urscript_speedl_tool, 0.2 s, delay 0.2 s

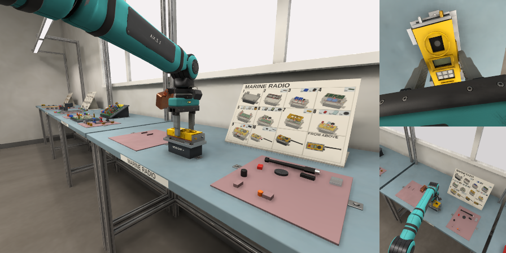R -20 134 628, -1 100 -1, -71 -1 -70, 58. Camera 216, 0 18 98, 100 1 0

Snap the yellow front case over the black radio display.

speedl(in_tool([-0.003, 0.002, 0.027, 0.06, -0.03, 0.00]), a=5)
rq_move(149)
